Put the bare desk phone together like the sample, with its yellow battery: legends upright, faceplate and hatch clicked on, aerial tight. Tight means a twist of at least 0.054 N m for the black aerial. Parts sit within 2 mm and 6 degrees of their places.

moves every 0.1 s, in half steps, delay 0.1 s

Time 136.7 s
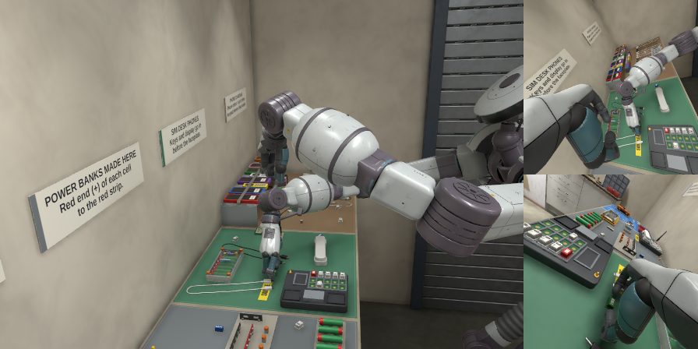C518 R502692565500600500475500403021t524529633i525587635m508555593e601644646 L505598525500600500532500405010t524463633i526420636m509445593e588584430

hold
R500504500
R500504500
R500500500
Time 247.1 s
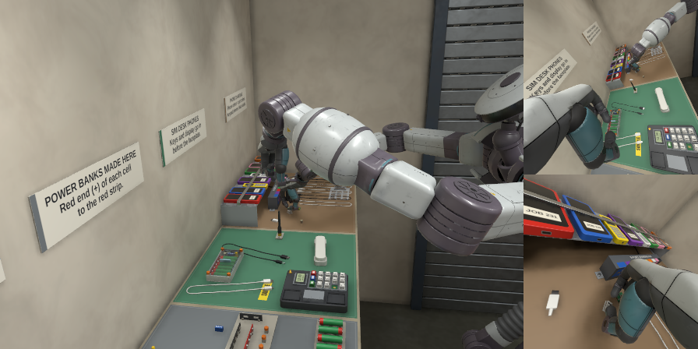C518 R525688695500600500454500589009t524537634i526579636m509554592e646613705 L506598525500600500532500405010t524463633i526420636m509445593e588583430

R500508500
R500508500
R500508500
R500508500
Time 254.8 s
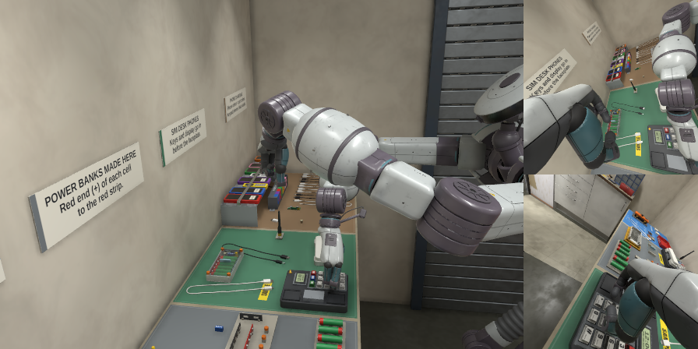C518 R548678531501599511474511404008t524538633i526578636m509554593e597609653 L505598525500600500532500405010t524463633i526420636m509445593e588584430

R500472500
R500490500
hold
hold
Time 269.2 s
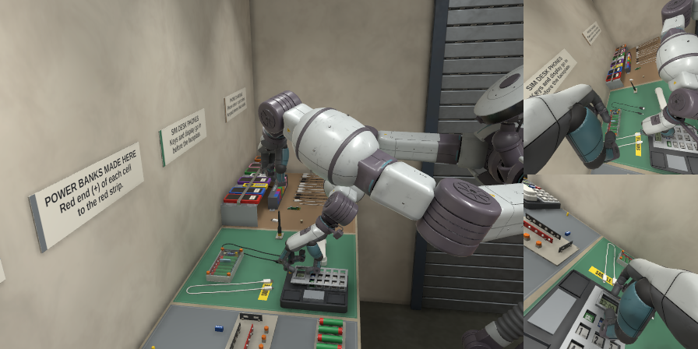C518 R523679545497600500402497521018t525531634i525583636m509555579e594602644 L506598525500600500532500405010t524463633i526420636m509445593e588584430

R500502500495494505500
R500506500
R500506500
hold
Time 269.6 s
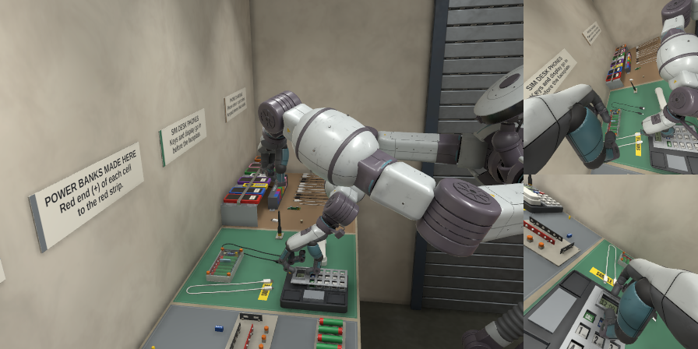C518 R523680545494600498402495518018t525531634i525583636m509555579e594603646 L506598525500600500532500405010t524463633i526420636m509445593e588584430

hold
hold
hold
R500500500500498500500
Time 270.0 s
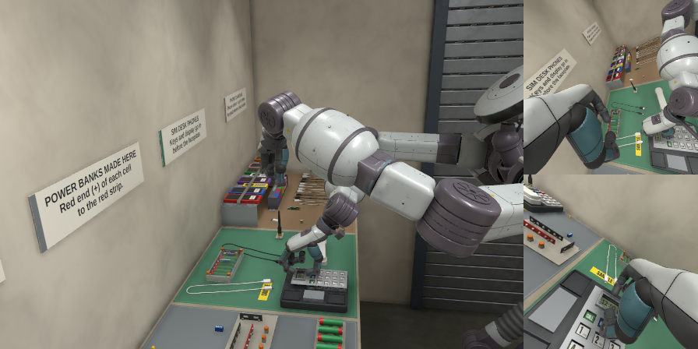C518 R523681545494600498402495519018t525531634i525583636m509555579e594603646 L505598525500600500532500405010t524463633i526420636m509445593e588584430

Re500494500
hold
R500500500
R500502500
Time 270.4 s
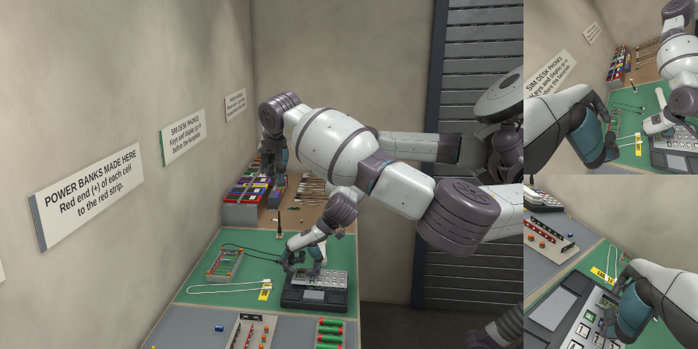C518 R523681545494600498402495518018t525531634i525583636m509555579e594603646 L505598525500600500532500405010t524463633i526420636m509445593e588584430

R500504500
R500506500
R500506500
R500504500
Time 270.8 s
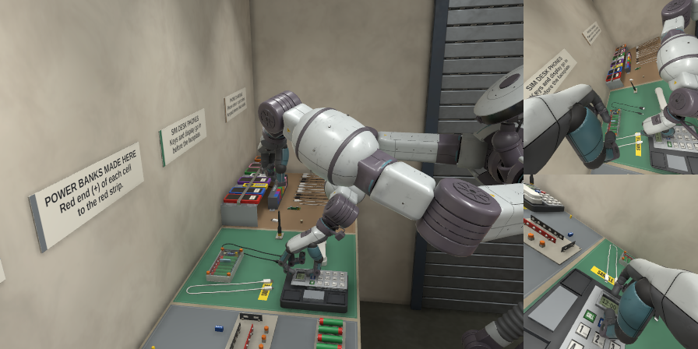C518 R523682545494600498402495518018t525531634i525583636m509555579e594603646 L505598525500600500532500405010t524463633i526420636m509445593e588584430

R500504500
R500504500
hold
R500502500
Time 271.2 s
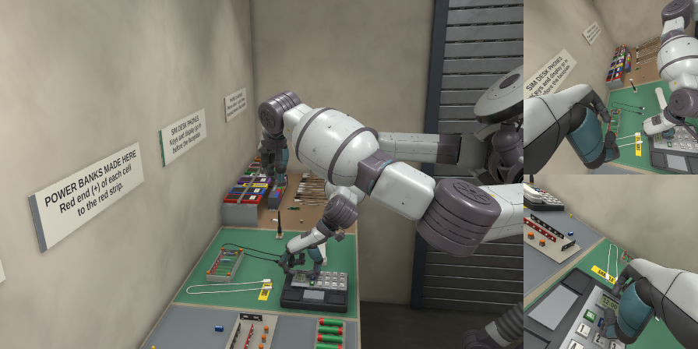C518 R523683545494600498402495518018t526531634i525583636m509555579e594604646 L505598525500600500532500405010t524463633i526420636m509445593e588584430

hold
Rt499510496i502488494
Rt499508497i502491496
Rt500503499i501497499
Rt500499500i500501500
hold
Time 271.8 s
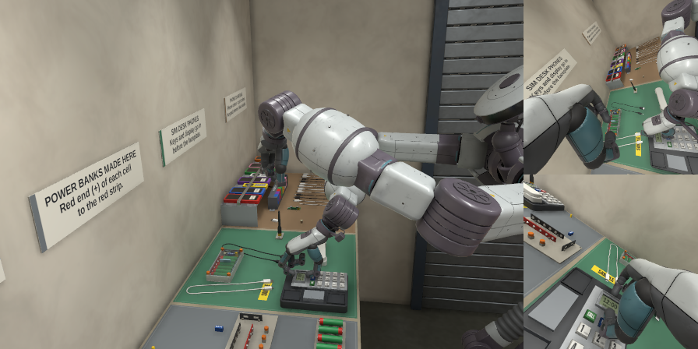C518 R523683545495600498402495518018t526531634i526583636m509555579e594604646 L506598525500600500532500405010t524463633i526420636m509445593e588584430

R500500500t500498500i499502500
Rt500498500
Rt500496500i499503500
Rt500493500i499507500m500499504
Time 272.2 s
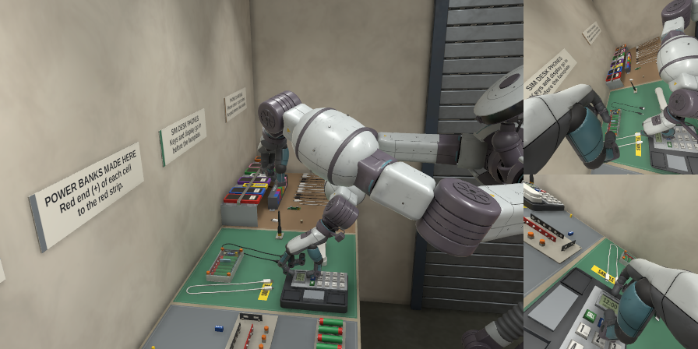C518 R523683545494600498402495518021t525529634i525585636m509555579e594604646 L505598525500600500532500405010t524463633i526420636m509445593e588584430

Rt499492501i499507499m500499508
Rt499493500m500498509
Rt498494500m500500508
Rm500500506
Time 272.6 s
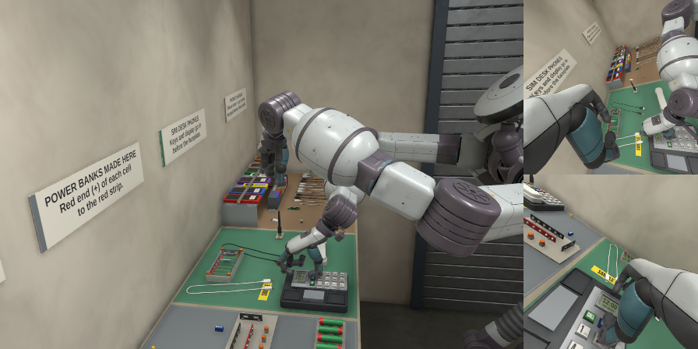C518 R523682545495600498402495518031t525522633i524592635m509554588e594604646 L505598525500600500532500405010t524463633i526420636m509445593e588584430

hold
Rt499500501m499500503
R500500500
R500490500t500501501
R500478500t500501501
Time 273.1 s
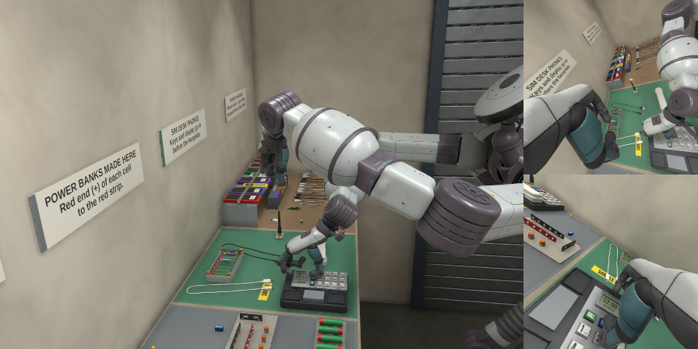C518 R523682545495600498402495518032t524521634i524592635m508554593e594604646 L506598525500600500532500405010t524463633i526420636m509445593e588584430

R498466500t500503499e500474498
R498464500t500503499
R500476500t501503499
hold
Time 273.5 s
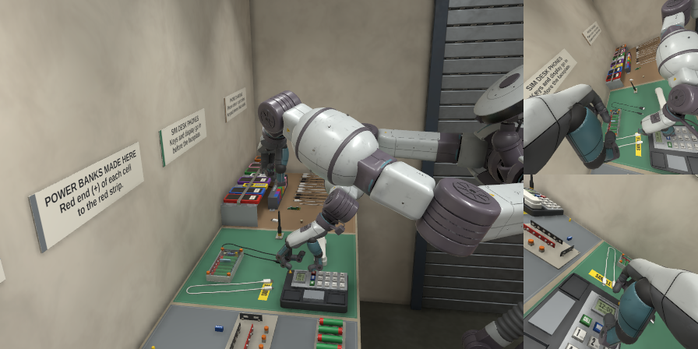C518 R523676544494600498402495518030t524523634i524592635m508554593e595600646 L505598525500600500532500405010t524463633i526420636m509445593e588584430

hold
hold
R504498499502486499500t498495506i499504506
R509496498503470497500t497492512i497507512
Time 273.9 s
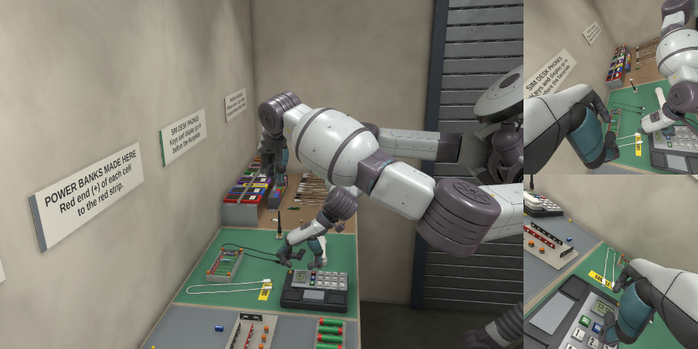C518 R523675545495600498402495518028t524525633i524592635m508554593e595599646 L505598525500600500532500405010t524463633i526420636m509445593e588584430

R511494497501454496500t497490516i497510516e517492539
R515496498499444496500t499492514i499509513e520490544
R517496496501440496500t501490509i500505507e520492542
R516496496501440496500t501493504i500505503e518494535
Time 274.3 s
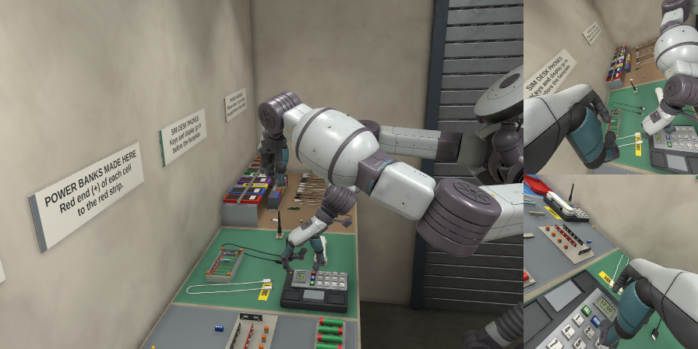C518 R526675544498600499402498480046t522513651i521605653m508554593e599597655 L506598525500600500532500405010t524463633i526420636m509445593e588584430

R516496494500440498500t501495501e516492529
R518500494499438498500t501498500
R516500496499438498500t499499500
R516504496499440498500
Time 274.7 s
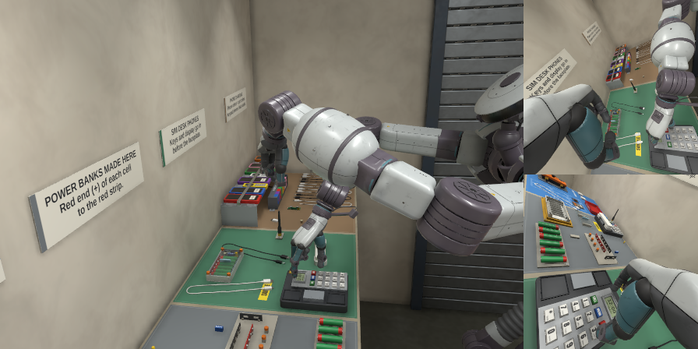C518 R530674542499600500421500439054t523507653i521609655m508554593e601596660 L506598525500600500532500405010t524463633i526420636m509445593e588583430

R516504496498440500500
R518504494496440499500
R516504496496444499500
R514506495498452500500e495542495
